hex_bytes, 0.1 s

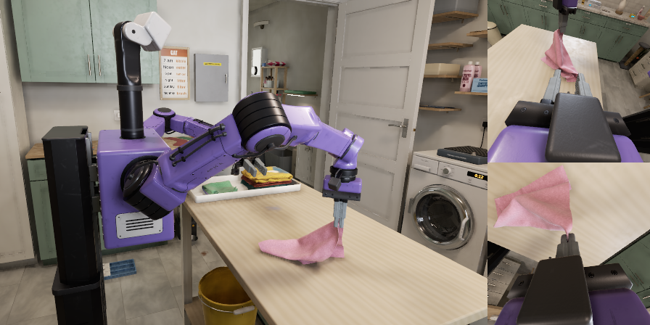R 267 371 840, 1 100 0, 95 -1 -32, 2. L 61 313 1124, 46 31 -83, -88 0 -48, 31. Base. Camera 1357, 1 24 97, 100 -2 0

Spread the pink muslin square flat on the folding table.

8087A07408027FB8DAFFF800800800800800800AB4800800800
